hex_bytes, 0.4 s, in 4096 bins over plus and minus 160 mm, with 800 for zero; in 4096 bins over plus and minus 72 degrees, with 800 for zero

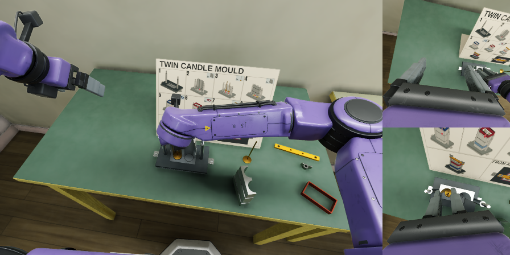R -52 506 335, -11 89 45, 97 0 25, 24. L -274 310 352, 9 85 52, 99 0 -16, 94. Base. Camera 1494, 0 80 60, 100 0 0

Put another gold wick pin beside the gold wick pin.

84687565A80A8007EDBDA800800800800800800000800800800
